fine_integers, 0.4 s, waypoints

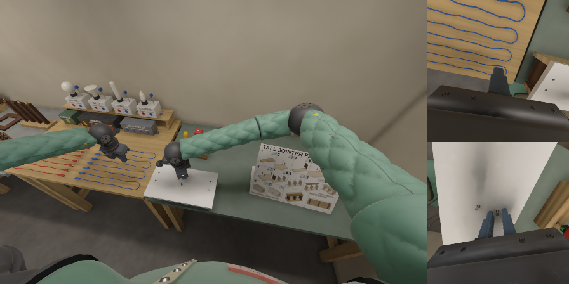R 558 190 148, 9 -1 -100, 92 39 8, 18. L 607 506 183, 9 -1 -100, -11 -99 0, 0. Base. Camera 143 13 863, 67 4 -74, 7 -100 0
55848,18981,14782,16834,25530,591,1829,60665,50604,18322,31249,-1764,1376,0,0,0,0

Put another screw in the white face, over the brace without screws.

55780,18709,16937,16872,25594,631,1829,60665,50656,18284,31245,-1762,1353,0,-2,-2,-5
